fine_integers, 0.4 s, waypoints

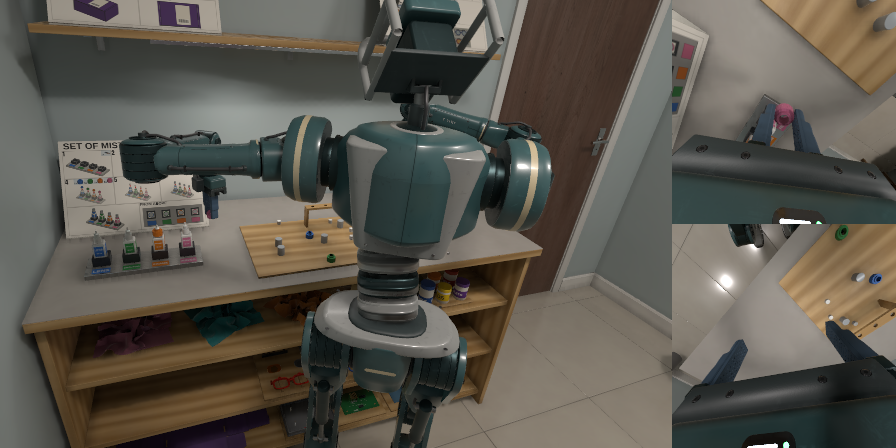R 416 3 256, 0 0 -100, 0 100 0, 110. L 248 536 135, 0 -1 -100, -61 -79 0, 25. Base. Camera -767 36 663, 89 11 -44, 17 -98 8
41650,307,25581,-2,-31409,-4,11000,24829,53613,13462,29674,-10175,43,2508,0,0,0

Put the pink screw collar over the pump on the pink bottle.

41648,302,25614,-2,-31416,0,11000,20794,59052,14386,31056,-4537,-31,7,14,5,0
